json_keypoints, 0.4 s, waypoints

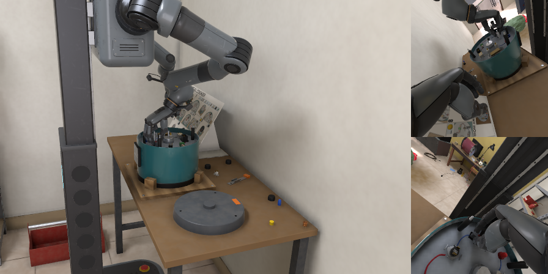R 175 29 183, -2 1 -100, -100 -4 2, 5, tips 16 37 123, 25 58 124, 6 57 125, -14 43 56. L 331 329 203, 0 0 -100, -17 99 0, 22, tips 17 -28 123, 25 -66 124, 6 -66 124, -13 -41 67. Base. Camera -178 -1300 682, 37 87 -33, 93 -37 5
{"right": {"points": [177.7, 27.1, 303.4, 187.5, 29.4, 183.2, 162.9, 28.5, 183.7], "thumb": [16.4, 36.6, 123.2], "index": [24.5, 58.2, 124.3], "middle": [5.6, 57.2, 124.5], "ring": [-13.6, 43.2, 56.2]}, "left": {"points": [331.5, 329.0, 323.4, 327.9, 350.1, 203.5, 335.0, 308.5, 203.4], "thumb": [16.8, -27.5, 123.0], "index": [25.3, -66.2, 124.4], "middle": [5.6, -66.1, 124.1], "ring": [-13.1, -40.5, 66.6]}, "base": [0.0, 0.0, 0.000]}

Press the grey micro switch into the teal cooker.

{"right": {"points": [179.6, 26.8, 300.8, 186.7, 29.2, 180.7, 166.7, 28.4, 181.1], "thumb": [19.3, 57.6, 114.2], "index": [23.5, 47.2, 119.3], "middle": [5.6, 46.2, 118.5], "ring": [-13.4, 42.8, 56.5]}, "left": {"points": [331.1, 329.6, 323.4, 327.6, 350.7, 203.4, 334.7, 309.0, 203.3], "thumb": [16.9, -27.9, 123.1], "index": [25.2, -66.4, 124.0], "middle": [5.6, -66.2, 124.1], "ring": [-13.2, -40.5, 66.7]}}
